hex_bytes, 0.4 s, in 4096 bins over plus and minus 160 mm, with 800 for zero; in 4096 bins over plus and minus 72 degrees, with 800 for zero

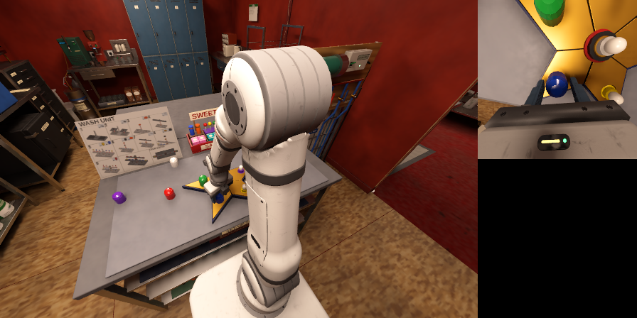R -85 590 400, -7 99 8, 73 0 69, 51. Base. Camera 1529, 0 68 74, 100 0 0

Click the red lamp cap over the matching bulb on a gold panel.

86C7C469D800800800888800800800
